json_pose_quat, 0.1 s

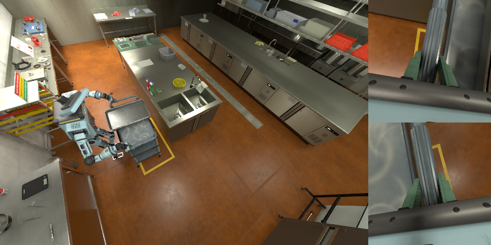R 412 -521 932, 57 1 -82, 0 -100 0, 33. L 412 365 937, 58 -1 -81, 0 -100 1, 33. Base. Camera 589 -1297 2506, 33 44 -84, 87 -49 8
{"right": {"position": [0.412, -0.521, 0.932], "rotation": [0.003, -0.955, 0.000, -0.296], "gripper": 0.033}, "left": {"position": [0.412, 0.365, 0.937], "rotation": [0.004, 0.952, 0.002, 0.307], "gripper": 0.033}, "base": [0.000, 0.000, 0.000]}

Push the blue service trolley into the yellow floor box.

{"right": {"position": [0.409, -0.524, 0.932], "rotation": [0.004, -0.955, 0.001, -0.297], "gripper": 0.000}, "left": {"position": [0.411, 0.362, 0.937], "rotation": [0.002, 0.952, 0.001, 0.305], "gripper": 0.000}, "base": [-0.002, 0.011, 0.057]}
